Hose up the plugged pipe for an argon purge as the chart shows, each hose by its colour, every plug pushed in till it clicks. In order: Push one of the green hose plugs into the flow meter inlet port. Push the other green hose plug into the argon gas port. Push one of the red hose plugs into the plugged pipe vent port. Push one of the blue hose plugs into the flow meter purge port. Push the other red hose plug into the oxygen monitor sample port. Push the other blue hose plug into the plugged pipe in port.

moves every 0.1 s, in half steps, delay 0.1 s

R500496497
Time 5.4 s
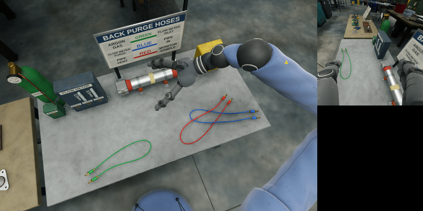C567 R498657335419559495489494599152t500408677i515590678m485590678e658646292

R498494496
R498488496e505490494
R498480496e506478492
R500470497e505472491
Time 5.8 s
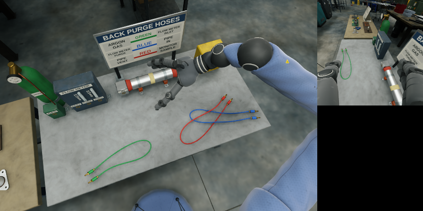C567 R498655335419559494489494599152t500408677i515590678m485590678e658645293

R500462497e505466494
R497454497e504458495
R497448497e501460498
R498456496e503468497
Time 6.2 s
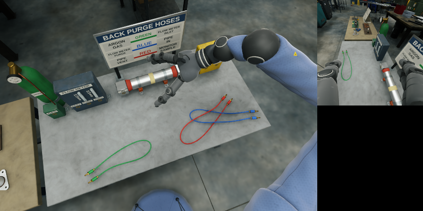C567 R498647335419559495489494599152t500408677i515590678m485590678e658638293

R498466496e502472494
R500462497e505464494
R500452497e506454492
R498452496e506454492
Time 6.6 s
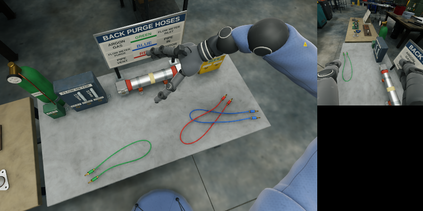C567 R498638335419559494489494599152t500408677i515590678m485590678e657630293

R498462496e506462492
R498466496e505470494
R500462497e505466494
R498456496e505460494
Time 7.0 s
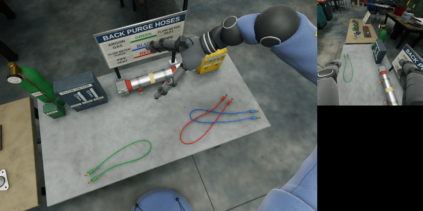C567 R498630335419559494489494599152t500408677i515590678m485590678e657621293

R498456496e505460494
R498460496e506460492
R498458496e506458492
R500454497e506458492
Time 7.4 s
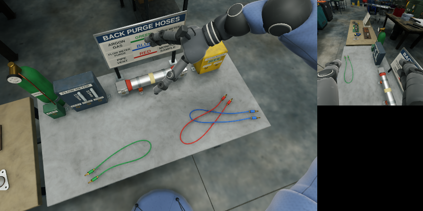C567 R498621335419559494489494599152t500408677i515590678m485590678e657613293

R500462497e505464494
R498462496e506464492
R498464496e506464492
R498458496e505464494
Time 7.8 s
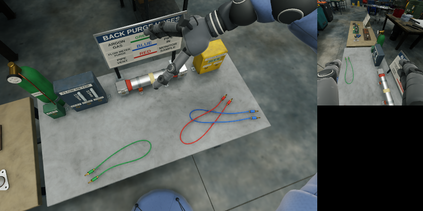C567 R498612335419559495489494599152t500408677i515590678m485590678e657604293

R498456496e505458494
R498454496e506456492
R498462496e506462492
R498460496e505466494
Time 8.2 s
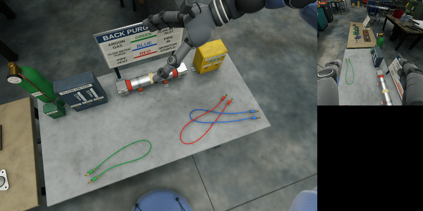C567 R498603335419559495489494599152t500408677i515590678m485590678e657595293

R498460496e505464494
R498462496e506464492
R498468496e508464491
R500476497e509468489
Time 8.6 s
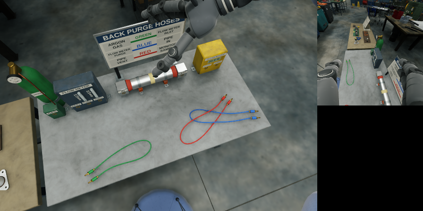C567 R498596335419559494489494599152t500408677i515590678m485590678e657587293

R500486497e507482488
hold
hold
hold
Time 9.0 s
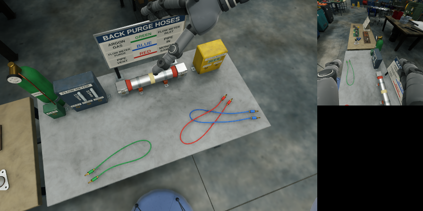C567 R498594335419559495489494599152t500408677i515590678m485590678e658583292

hold
hold
B500503500
B499511500
B498522500
